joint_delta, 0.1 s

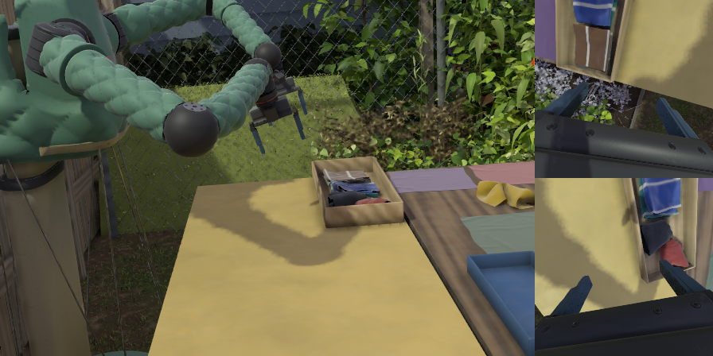R joints 67 44 -77 127 60 -89 -13, 640 -90 221, 26 8 -96, 96 4 27, 110. L joints 108 58 -125 127 73 -60 -16, 653 256 226, 24 -8 -97, -97 -4 -24, 110. Torso joints 784. Base. Camera 703 -2096 679, -5 96 -27, 100 3 -8

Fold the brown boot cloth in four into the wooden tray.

R501555497531514509488500 L505503500515505485507500 B500500500
